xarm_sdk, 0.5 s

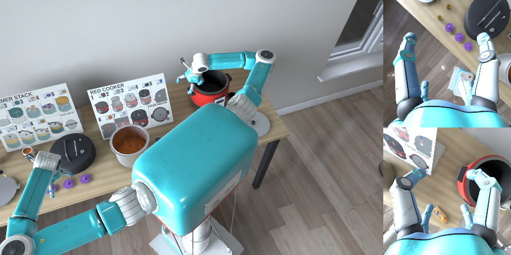R 425 -375 305, 42 -4 -90, -61 -76 -25, 96, tips 0 -56 123, 53 0 123, 0 53 123, -53 0 123. L 425 407 326, 40 13 -91, 82 -49 29, 126, tips 0 73 123, 73 0 123, 0 -73 123, -73 0 123. Base. Camera -342 371 1356, 42 -42 -80, -71 -70 -1
right.set_servo_cartesian([425.2, -375.0, 305.1, -164.5, -20.1, -44.1])
right.set_gripper_position(650)
right.move_thumb(0.0, -56.5, 123.3)
right.move_index(53.4, 0.0, 123.4)
right.move_middle(0.0, 53.4, 123.4)
right.move_ring(-53.4, 0.0, 123.4)
left.set_servo_cartesian([424.9, 406.8, 325.8, 162.4, -17.5, 64.4])
left.set_gripper_position(850)
left.move_thumb(0.0, 72.7, 123.1)
left.move_index(72.8, 0.0, 123.1)
left.move_middle(0.0, -72.8, 123.1)
left.move_ring(-72.8, 0.0, 123.1)
base.move(0.0, 0.0, 0.0)

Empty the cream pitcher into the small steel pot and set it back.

right.set_servo_cartesian([382.3, -506.5, 268.4, -170.6, -24.0, -34.9])
right.set_gripper_position(538)
right.move_thumb(0.0, -49.7, 123.4)
right.move_index(49.5, 0.0, 122.4)
right.move_middle(0.0, 50.5, 123.4)
right.move_ring(-49.5, 0.0, 122.4)
left.set_servo_cartesian([423.2, 407.2, 326.5, 162.3, -17.6, 64.4])
base.move(0.5, 0.0, 0.0)
